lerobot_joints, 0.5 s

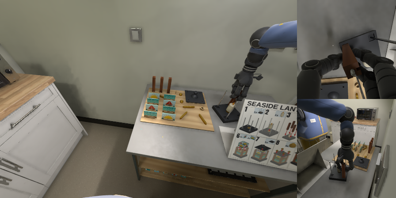R joints 119 32 -134 86 -69 28 -45, 856 -330 109, -7 -3 -100, -100 -6 7, 1, tips 0 -14 176, 15 21 178, -15 -1 174. Torso joints 590. Base. Camera 135 21 612, 70 24 -68, 32 -95 0
{"j1.pos": 119.2, "j2.pos": 32.0, "j3.pos": -134.0, "j4.pos": 86.3, "j5.pos": -68.6, "j6.pos": 27.6, "j7.pos": -44.6, "grip.pos": 1, "thumb_x.pos": 0.0, "thumb_y.pos": -14.1, "thumb_z.pos": 175.7, "index_x.pos": 15.2, "index_y.pos": 20.5, "index_z.pos": 178.3, "middle_x.pos": -15.2, "middle_y.pos": -0.8, "middle_z.pos": 174.1, "t1.pos": 589.9, "forward.pos": 0.0, "left.pos": 0.0, "turn_left.pos": 0.0}

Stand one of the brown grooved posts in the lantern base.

{"j1.pos": 119.1, "j2.pos": 31.9, "j3.pos": -134.1, "j4.pos": 85.8, "j5.pos": -68.6, "j6.pos": 27.9, "j7.pos": -45.0, "grip.pos": 0, "thumb_x.pos": 0.0, "thumb_y.pos": 0.8, "thumb_z.pos": 169.4, "index_x.pos": 15.2, "index_y.pos": -3.4, "index_z.pos": 167.4, "middle_x.pos": -15.2, "middle_y.pos": -0.6, "middle_z.pos": 174.2, "t1.pos": 589.7, "forward.pos": 0.0, "left.pos": 0.0, "turn_left.pos": 0.0}
